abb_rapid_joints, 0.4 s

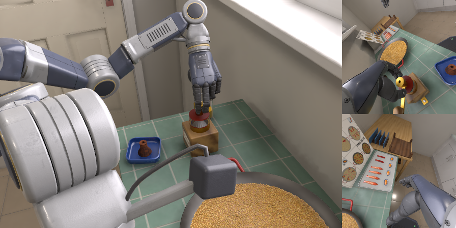R joints -54 83 66 108 -97 -87 44, 459 -257 279, 25 18 -95, -2 -98 -19, 96, tips 15 -12 123, 21 106 124, 4 106 125, -13 107 122, -28 104 102. L joints 39 61 -23 51 60 -113 -89, 538 351 153, -1 0 -100, -12 99 0, 35, tips 15 -22 125, 24 -72 126, 7 -72 125, -10 -40 62, -22 -40 57. Torso joints 572. Base. Camera 481 -352 633, -3 81 -58, 100 -3 -8
T_ROB_R: MoveAbsJ [-54.5,82.7,65.5,107.7,-97.3,-87.2,44.0], vmax, fine, tool0;
T_ROB_R: g_MoveTo 96.0;
T_ROB_R: Set_thumb [14.9,-12.0,123.1];
T_ROB_R: Set_index [21.1,105.6,124.2];
T_ROB_R: Set_middle [3.9,106.3,125.3];
T_ROB_R: Set_ring [-12.6,106.7,121.6];
T_ROB_R: Set_little [-28.1,104.4,102.2];
T_ROB_L: MoveAbsJ [38.9,60.8,-23.2,51.1,60.4,-112.6,-88.6], vmax, fine, tool0;
T_ROB_L: g_MoveTo 35.0;
T_ROB_L: Set_thumb [15.2,-22.0,124.5];
T_ROB_L: Set_index [23.6,-72.0,125.9];
T_ROB_L: Set_middle [6.6,-72.0,125.5];
T_ROB_L: Set_ring [-9.5,-40.1,62.2];
T_ROB_L: Set_little [-21.6,-39.9,56.7];
Set_torso [571.6];
Set_base [0.0,0.0,0.0];

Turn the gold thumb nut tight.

T_ROB_R: MoveAbsJ [-54.4,82.8,65.6,107.6,-97.3,-87.2,44.0], vmax, fine, tool0;
T_ROB_L: MoveAbsJ [42.4,45.2,-18.9,79.1,47.0,-99.2,-47.2], vmax, fine, tool0;
T_ROB_L: g_MoveTo 35.3;
T_ROB_L: Set_thumb [15.0,-22.1,124.5];
T_ROB_L: Set_index [23.6,-71.8,125.9];
T_ROB_L: Set_ring [-9.6,-40.1,64.8];
T_ROB_L: Set_little [-21.8,-40.0,58.2];
Set_base [-0.2,-0.1,0.0];
